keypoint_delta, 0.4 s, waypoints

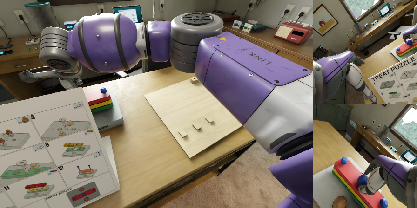R -291 317 358, 0 100 0, -64 0 76, 20, tips 15 22 124, 15 70 126, 7 45 63, -10 44 55. L -512 92 44, 0 100 0, 46 0 -89, 96, tips 15 12 123, 21 -106 124, 4 -106 125, -13 -107 122. Base. Head -27 45. Camera 440, 0 71 70, 100 0 0

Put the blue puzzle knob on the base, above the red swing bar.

R500501500504499496495499507t500496500i500507500m500499505r500499505 L500500500 B499500500 E497499
